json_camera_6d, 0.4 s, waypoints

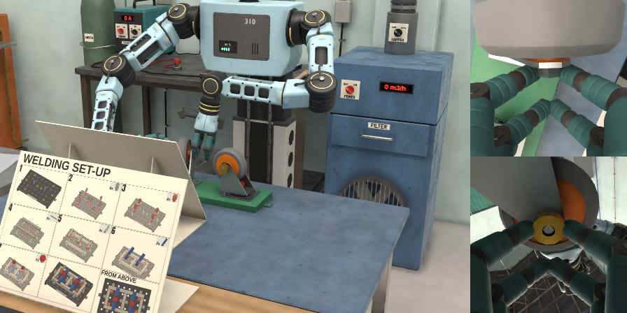R -201 -26 1827, 98 -2 -18, 13 -55 82, 20, tips 18 -18 131, 19 18 131, -19 6 127, -19 -7 127. L -100 -6 1823, -18 92 35, 16 -32 93, 13, tips 18 15 131, 19 -14 130, -19 -4 130, -19 7 130. Base. Camera 1495, 1 -95 -33
{"right": {"position": [-0.201, -0.026, 1.827], "rotation": [0.115, 0.832, 0.542, 0.135, -0.554, 0.822], "gripper": 0.020, "thumb": [0.018, -0.018, 0.131], "index": [0.019, 0.018, 0.131], "middle": [-0.019, 0.006, 0.127], "ring": [-0.019, -0.007, 0.127]}, "left": {"position": [-0.100, -0.006, 1.823], "rotation": [-0.971, -0.222, 0.094, 0.164, -0.322, 0.932], "gripper": 0.013, "thumb": [0.018, 0.015, 0.131], "index": [0.019, -0.014, 0.130], "middle": [-0.019, -0.004, 0.130], "ring": [-0.019, 0.007, 0.130]}, "base": [0.000, 0.000, 0.000]}

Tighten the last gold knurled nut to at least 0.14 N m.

{"right": {"position": [-0.203, -0.009, 1.820], "rotation": [0.229, -0.087, 0.969, 0.041, -0.994, -0.099], "gripper": 0.006, "thumb": [0.019, -0.007, 0.127], "index": [0.019, 0.002, 0.125], "middle": [-0.019, 0.002, 0.125], "ring": [-0.019, -0.003, 0.125]}, "left": {"position": [-0.101, -0.006, 1.824], "rotation": [-0.971, -0.220, 0.091, 0.160, -0.320, 0.934], "gripper": 0.000, "thumb": [0.018, 0.003, 0.126], "index": [0.021, 0.004, 0.122], "middle": [-0.019, 0.011, 0.121], "ring": [-0.019, -0.009, 0.122]}, "base": [0.000, 0.000, 0.001]}
